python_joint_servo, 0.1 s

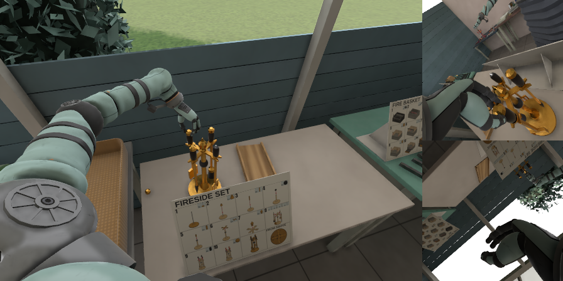R joints -15 65 4 109 -23 13 -12, 460 -437 438, 97 -26 -2, 26 96 -5, 16, tips 13 25 105, 20 54 105, 6 53 105. L joints 48 64 -47 57 144 -92 -57, 497 409 337, 0 0 -100, -22 97 0, 18, tips 12 -19 105, 21 -49 106, 5 -49 105. Torso joints 410. Base. Head 32 44. Camera 65 44 830, 61 38 -69, 53 -85 0
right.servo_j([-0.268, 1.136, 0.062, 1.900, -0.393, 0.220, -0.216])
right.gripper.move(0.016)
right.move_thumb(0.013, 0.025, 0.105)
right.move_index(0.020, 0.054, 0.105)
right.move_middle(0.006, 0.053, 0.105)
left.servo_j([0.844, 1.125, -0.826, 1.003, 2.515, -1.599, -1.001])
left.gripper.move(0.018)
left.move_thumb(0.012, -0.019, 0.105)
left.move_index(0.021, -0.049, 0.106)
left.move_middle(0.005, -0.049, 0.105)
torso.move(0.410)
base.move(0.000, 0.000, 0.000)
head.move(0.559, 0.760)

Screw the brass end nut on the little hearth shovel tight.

right.move_middle(0.006, 0.054, 0.105)
left.servo_j([0.841, 1.129, -0.824, 1.011, 2.512, -1.590, -0.995])
left.gripper.move(0.003)
left.move_thumb(0.014, -0.032, 0.102)
left.move_index(0.019, -0.039, 0.103)
left.move_middle(0.005, -0.043, 0.103)
head.move(0.557, 0.760)
